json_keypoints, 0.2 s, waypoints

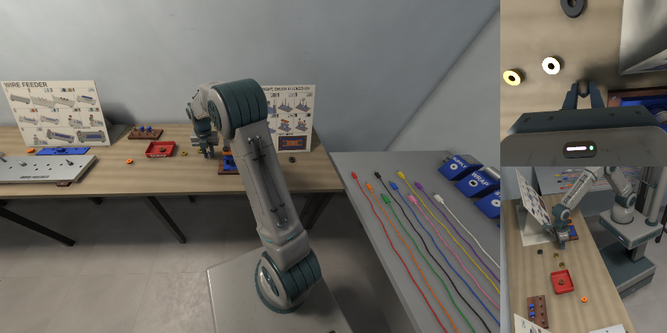R 603 113 20, -1 0 -100, -31 -95 0, 21. Camera -1 124 555, 64 -23 -73, -33 -94 0
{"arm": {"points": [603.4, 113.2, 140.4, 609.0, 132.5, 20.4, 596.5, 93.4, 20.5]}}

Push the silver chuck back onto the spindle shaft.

{"arm": {"points": [601.1, 109.9, 175.3, 603.7, 119.2, 55.3, 597.5, 100.0, 55.3]}}
